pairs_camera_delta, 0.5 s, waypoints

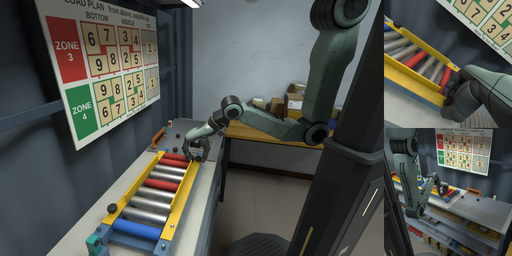R 16 126 785, -1 91 41, -94 -15 30, 32, tips 13 27 149, 30 79 150, 8 78 149, -13 49 80. Base. Camera 1385, 2 -91 -41

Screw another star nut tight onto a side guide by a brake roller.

position x=+10 y=+0 z=-1 rotation rx=+0.5 ry=-18.1 rz=-7.7 grip=-7 thumb thumb_x=+7 thumb_y=+7 thumb_z=+0 index index_x=+0 index_y=+0 index_z=+0 middle middle_x=+0 middle_y=+0 middle_z=+0 ring ring_x=+0 ring_y=+0 ring_z=-1 | base forward=+0 left=+0 turn_left=+0.1
